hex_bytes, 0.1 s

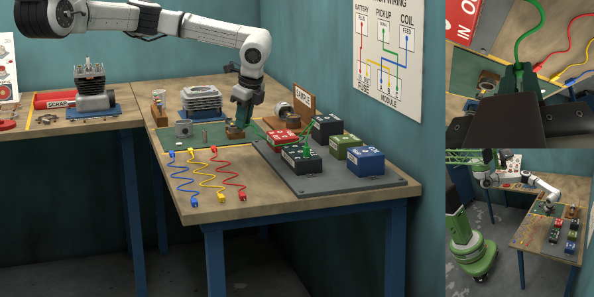R 28 536 1975, -19 95 26, -61 9 -79, 14. Base. Camera 631, -2 30 96, 100 5 0

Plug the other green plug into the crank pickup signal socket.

87C8207948158D0792FFF800800800
